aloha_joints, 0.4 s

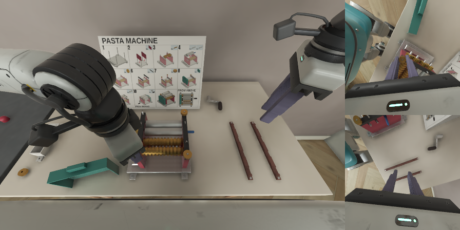R joints 127 63 -108 122 111 -94 -5, 360 -270 218, 0 -1 -100, 88 -48 0, 37. L joints 95 36 -84 138 -81 93 51, 267 109 142, 0 0 -100, 78 63 0, 24. Torso joints 382. Base. Head 0 53. Camera 144 0 492, 60 0 -80, 0 -100 0
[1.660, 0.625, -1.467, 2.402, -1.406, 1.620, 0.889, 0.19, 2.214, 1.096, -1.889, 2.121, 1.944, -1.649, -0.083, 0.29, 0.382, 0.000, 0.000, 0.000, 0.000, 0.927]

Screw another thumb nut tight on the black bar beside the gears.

[1.607, 0.618, -1.427, 2.401, -1.427, 1.659, 0.000, 0.00, 2.210, 1.097, -1.892, 2.124, 1.939, -1.645, -0.083, 0.29, 0.384, 0.000, 0.000, 0.000, -0.002, 0.926]
